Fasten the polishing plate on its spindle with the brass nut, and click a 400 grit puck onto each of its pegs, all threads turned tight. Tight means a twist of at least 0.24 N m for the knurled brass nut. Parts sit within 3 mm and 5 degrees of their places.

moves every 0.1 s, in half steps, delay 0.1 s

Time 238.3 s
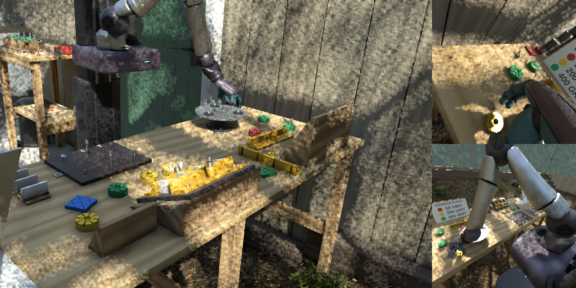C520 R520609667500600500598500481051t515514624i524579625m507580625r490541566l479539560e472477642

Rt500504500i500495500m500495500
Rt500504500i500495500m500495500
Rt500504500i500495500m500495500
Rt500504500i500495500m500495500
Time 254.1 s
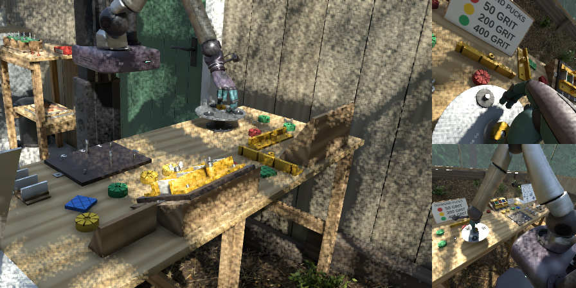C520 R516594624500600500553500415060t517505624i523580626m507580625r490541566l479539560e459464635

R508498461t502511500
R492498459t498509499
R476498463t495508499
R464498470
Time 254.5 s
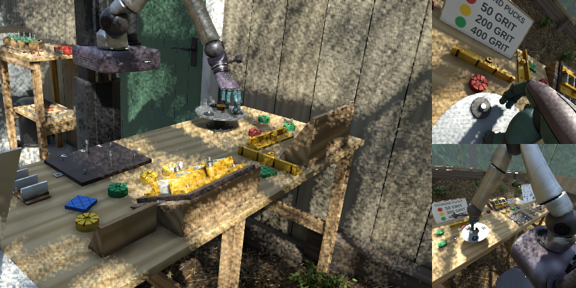C520 R519594620500600500553500415052t525514624i523580626m507580625r490541566l479539560e459465633

R456500485t491500500
R454500501t489495501
R460502519t487490501
R471502532t489486501
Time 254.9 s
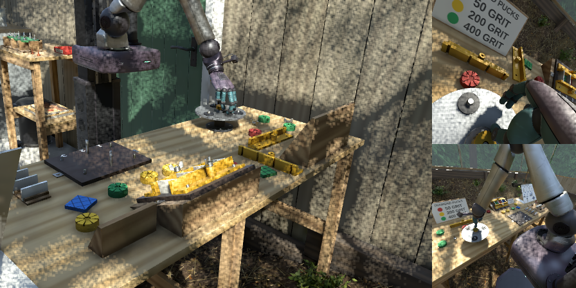C520 R514593616501600500552500415039t520527623i523580626m507580625r490541566l479539560e457463632

R486502540t493483501
R502502542t499484501
R516500535t504487501
R529498526t507492501
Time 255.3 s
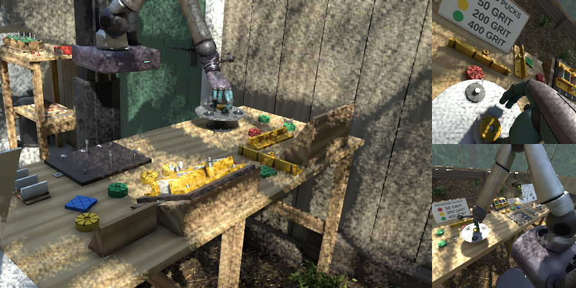C520 R511594621500600500553500415052t506513623i523580626m507580625r490541566l479539560e457463634

R533498508t508498501
R534498494t507502501
R530498481t506506501
R520498470t504509500
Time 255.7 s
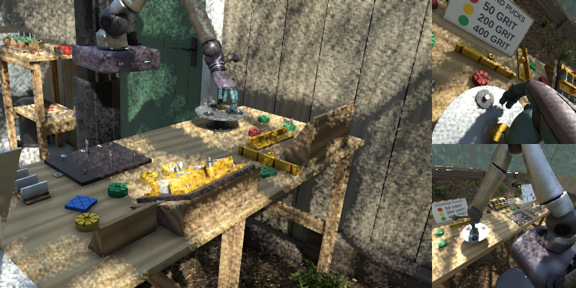C520 R517594624500600500553500415063t514502624i523580626m507580625r490541566l479539560e459464635

R507498463t502512500
R492498459t499514500
R483498463t495514500
R482498473t492512500
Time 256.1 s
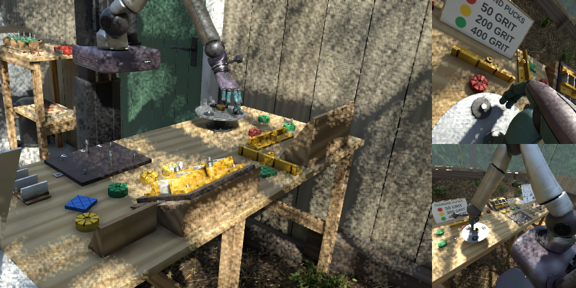C520 R519594620500600501553500415056t525509624i523580626m507580625r490541566l479539560e459465633

Rt490509500
R488500491t488503499
Rt489498499
Rt490495499
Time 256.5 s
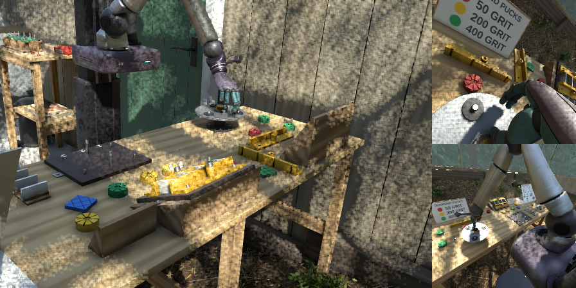C520 R517594617500600500552500415043t517522624i523580626m507580625r490541566l479539560e458465632

Rt493493500
R488500497t496492501
R475500494t498490501
R466500497t500489501
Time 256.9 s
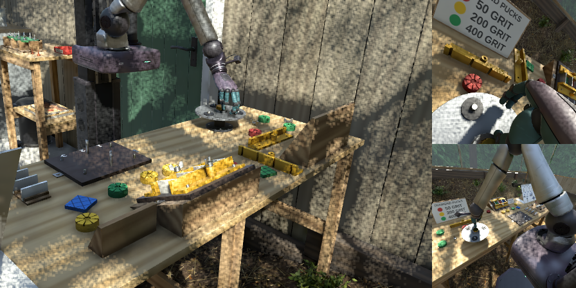C520 R517594616500600500553500415045t511521623i523580626m507580625r490541566l479539560e458465632

R460500510t501489501
R464500526t502489500
R470500538t503489500
R484500546t505490500
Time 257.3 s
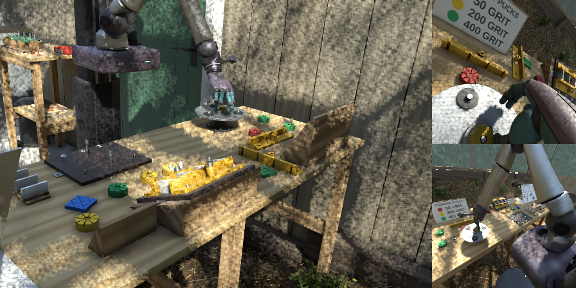C520 R512594617500600500553500415050t510515624i523580626m507580625r490541566l479539560e456463632

R500500548t506491500
R518498542t507493501
R532498527t506499501
R539498510t503503501
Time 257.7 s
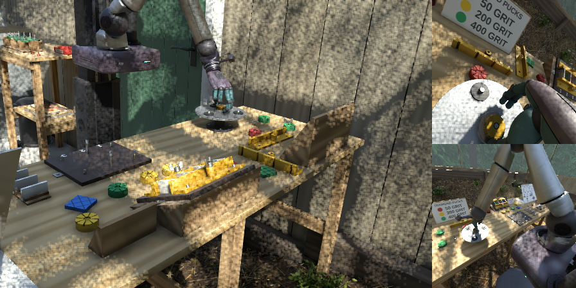C520 R512594623500600500553500415059t514506624i523580626m507580625r490541566l479539560e457463634

R539498493t500506500
R532498479t498507500
R523498465t498508500
R507498456t497508500
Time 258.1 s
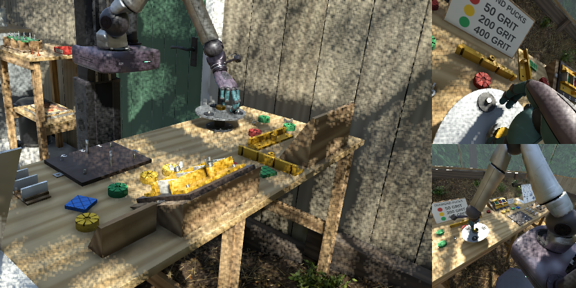C520 R518594624500600500553500415058t517507625i523580626m507580625r490541566l479539560e459465635

R492498450t496510499
R474498456t495509499
R457498464t491509499
R445498472
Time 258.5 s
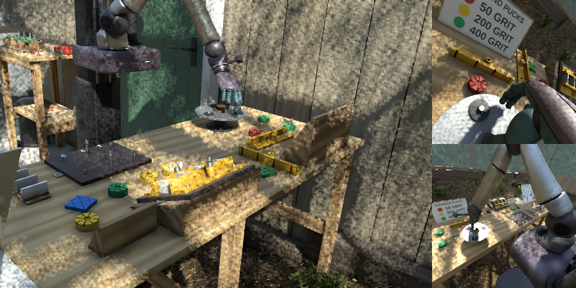C520 R519594619501600501553500415055t527510624i523580626m507580625r490541566l479539560e459465632

R437496474t482509499
R435494479
R441494487t470501500
R453498515t472493500
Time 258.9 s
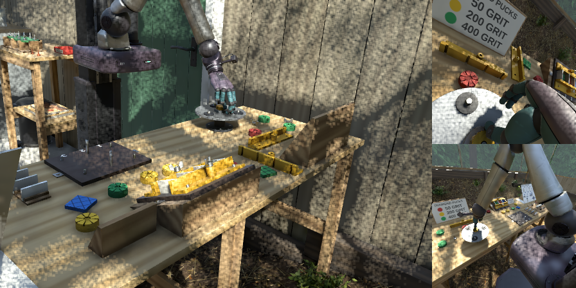C520 R514593616501600500551499414040t531525622i523580626m507580625r490541566l479539560e456463632

R477500544t496493501
R494500563t506494502
R514500567
R521498555t505498501
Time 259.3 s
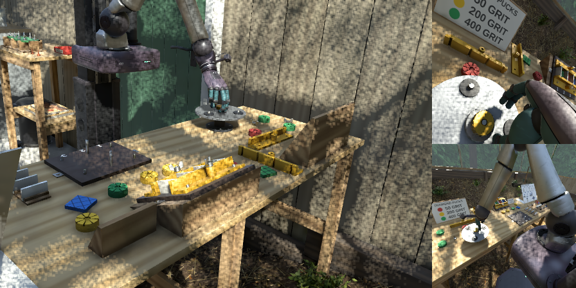C520 R508593621500600500553500415051t512515624i523580626m507580625r490541566l479539560e455462633

R518500535t502499500
hold
hold
R498498501
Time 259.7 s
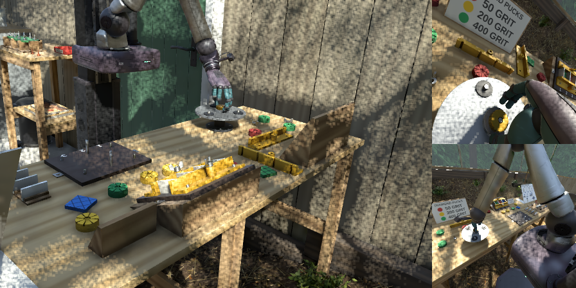C520 R511593627500600500553500415052t515513625i523580626m507580625r490541566l479539560e457462636

hold
hold
R500498500500462500500t500505500i500495500m500495500
R500500500500422500500e471492460
R498500501500390500500t500505500i500495500m500495500
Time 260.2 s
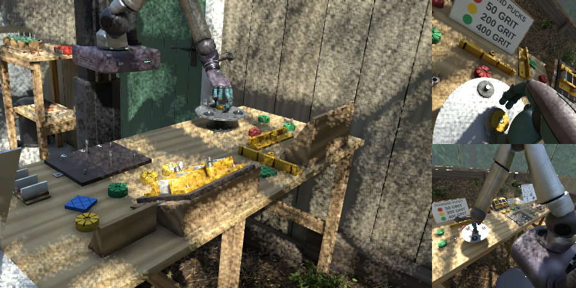C520 R511593627500600500560500420047t515516625i523578626m507578625r490541566l479539560e457462636

R495500503500378500500t500505500i500494500m500495500
R494500507500372500500t500499500i500494500m500495500
R493500504500376500500i500494500m500495500
R494498500500408498500i500493500m500495500
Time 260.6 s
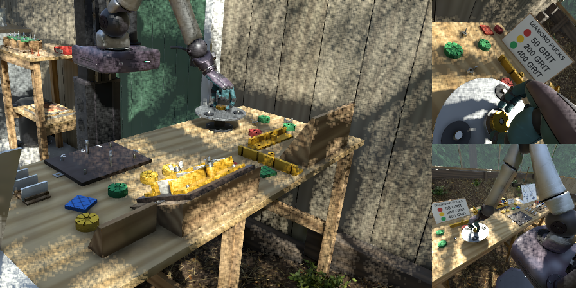C520 R512594628500600500593500464039t515518625i523571626m507572625r490541566l479539560e450462623

Ri500493500m500495500
Ri500493500m500495500
R496498499i500499499m500495500
Rt500503500i500496499m500499500
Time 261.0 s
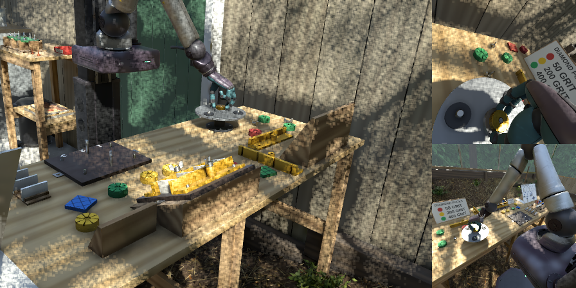C520 R511594628500600500600500503034t515516625i524565626m507566626r490541566l479539560e442466610

Rt501513498i499492498m500496498r500500499l500500499
R496500501500500500500t502525494i498486496m499490495r500500497l500500497
R496500501500504500500t503535488i497480492m499483492l501500497
R496500499500532500500t504536487i497479492m499483492r500500497
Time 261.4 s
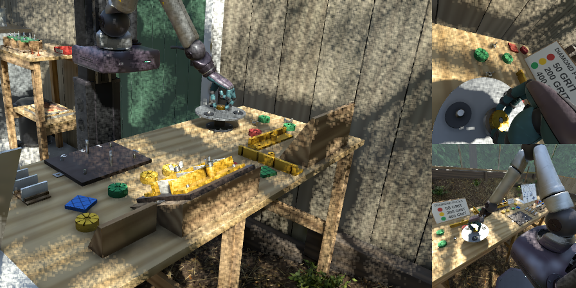C520 R511594628500600500600500503028t515522624i524564626m506565625r490541564l478539558e441466609

R499498498500562500500t503527492i497483494m499486494r500500497l501501498e546474578
R499498498500588500500t503524493i496485495m499488495l501501498
R497498495498596500500t507528491i496484494m499486494r500500497l500500498
R495498495498576500500t512532490i496484494m500484493l500500498
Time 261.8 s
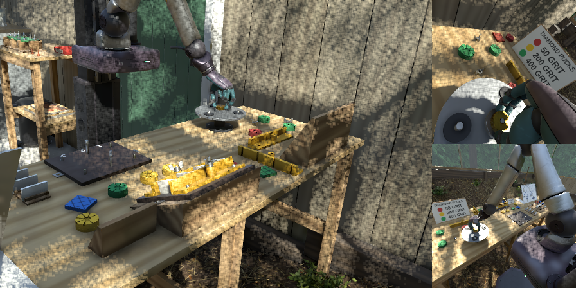C520 R511594628500600501596500473027t507522623i524562625m506565625r490541561l479540555e446463617

R493498494t515536488i496482493m500482492r500501497l500500498
Ri497484493m499481491l500501498
Rt515535487
Rm497480491r499501498l500501499
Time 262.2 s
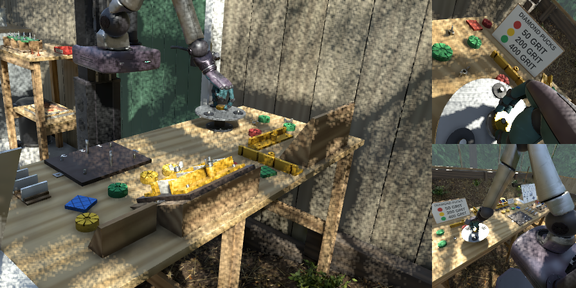C520 R512594628501600500586499450026t508523623i525560625m508567625r490541557l479540552e452461629

hold
R494498492500504500500t515534487i495484493r499501499l500501499
R496498493500518500500
R496498493500530500500t515533488i494481493
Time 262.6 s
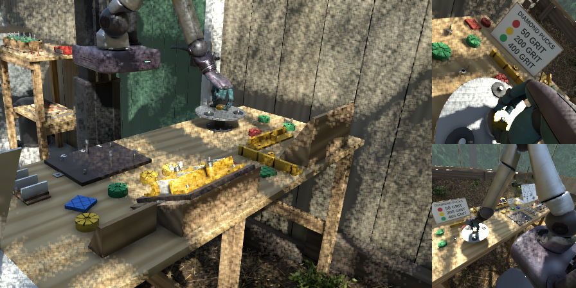C520 R511594628501600500586499449025t510524623i526561625m505566625r490542556l478541551e452461629

R495498495500530502500
Rt516534487i495481492
hold
hold
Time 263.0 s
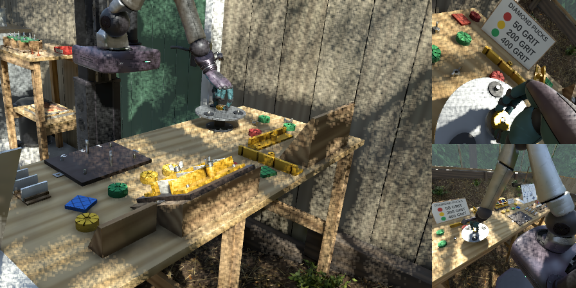C520 R511594628500600500579500439025t510523623i526561625m505566625r490542556l478542551e454461633

hold
Rt517534487i494480492
Rt514527492i495485494m500485494
R495498495t505509498i498495498m500495498
R495496495t500499500i500501500m500501500
Rt500497500i500503500m500503500
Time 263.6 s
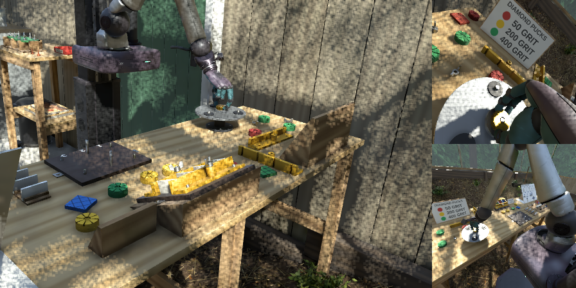C520 R511594628500600500578500438027t510522624i527562625m506567625r490542556l478542551e454461634

R497492497t500496500i500504500m500505500
R497476497t502487500i499519499m500516500r500500503l501498502
R494458492500502498500t503477500i500531498m500526500r500499504l501498505
R480448464500506498500t504483500i498526499m500520500r500498507l500499504e453462507
